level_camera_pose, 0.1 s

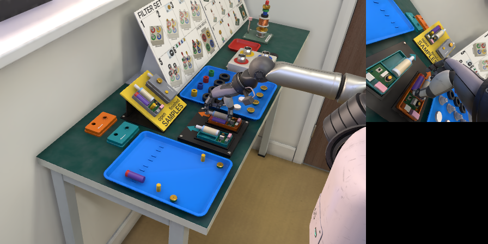R 140 649 911, -2 100 0, -91 -1 42, 37, tips 13 5 105, 13 73 105, 5 37 62, -8 34 55. Base. Camera 697, 3 60 80, 100 -6 0
R535662478498600500409499542037t500500500i500500500m500500500r500500500 B500500500

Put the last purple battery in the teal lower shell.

R528660471498600500409499542038t500499500r500500499
